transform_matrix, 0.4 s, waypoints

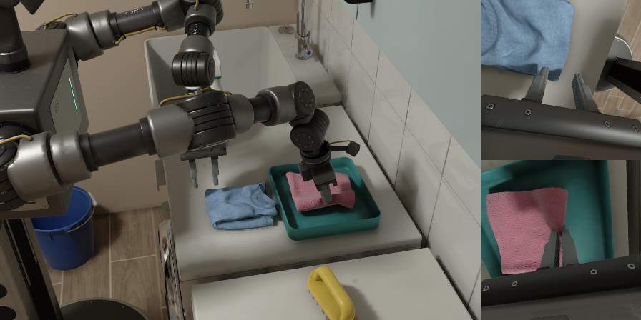R 712 -56 60, 24 5 -97, 12 -99 -2, 6. L 424 18 67, 2 -21 -98, -99 -12 0, 39. Base. Camera 463 -1123 995, 3 79 -61, 100 -6 -3
right matrix: 0.964 0.117 0.238 0.712 0.108 -0.993 0.048 -0.056 0.242 -0.020 -0.970 0.060; gripper: 0.006
left matrix: 0.116 -0.993 0.023 0.424 -0.971 -0.118 -0.208 0.018 0.209 0.002 -0.978 0.067; gripper: 0.039
base: 0.000 0.000 0.000

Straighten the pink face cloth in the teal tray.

right matrix: 0.963 0.115 0.243 0.716 0.111 -0.993 0.033 -0.074 0.245 -0.005 -0.969 0.045; gripper: 0.004
